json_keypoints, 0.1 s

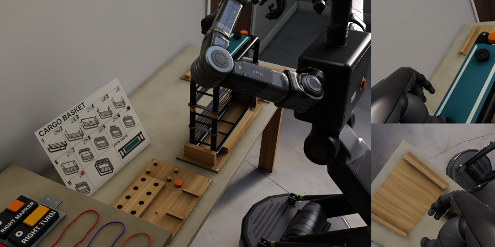R 431 -348 392, 79 8 -61, -61 -6 -79, 41, tips 15 19 124, 24 75 125, 6 75 125, -10 40 66, -21 39 60. L 412 109 435, 1 0 -100, -91 41 -1, 28, tips 15 -17 125, 15 -76 126, 6 -44 74, -10 -40 66, -21 -39 59. Base. Camera -310 1408 1180, 44 -67 -60, -83 -55 0
{"right": {"points": [336.5, -357.6, 465.2, 449.5, -346.2, 415.8, 412.0, -349.8, 367.3], "thumb": [15.1, 18.5, 124.2], "index": [23.8, 74.7, 125.2], "middle": [5.8, 75.2, 125.1], "ring": [-9.6, 40.5, 65.9], "little": [-21.4, 38.7, 59.7]}, "left": {"points": [411.0, 108.7, 555.4, 390.2, 118.6, 435.3, 433.5, 99.1, 435.5], "thumb": [14.7, -17.5, 124.9], "index": [14.9, -76.4, 125.6], "middle": [6.3, -43.6, 74.4], "ring": [-9.8, -40.3, 66.0], "little": [-21.1, -39.4, 59.3]}, "base": [0.0, 0.0, 0.000]}

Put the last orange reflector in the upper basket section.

{"right": {"points": [336.4, -357.1, 465.4, 449.7, -345.8, 416.4, 411.7, -349.5, 367.2], "thumb": [14.8, 17.9, 124.6], "index": [23.8, 75.1, 126.0], "middle": [5.7, 75.8, 125.0], "ring": [-9.7, 40.6, 65.5], "little": [-21.2, 38.6, 59.7]}, "left": {"points": [406.3, 170.3, 554.4, 385.2, 181.4, 434.4, 427.6, 159.7, 434.4], "thumb": [14.7, -17.8, 124.9], "index": [14.9, -75.9, 125.6], "middle": [6.2, -43.7, 73.8], "ring": [-9.9, -40.3, 65.7], "little": [-21.4, -39.5, 58.8]}}
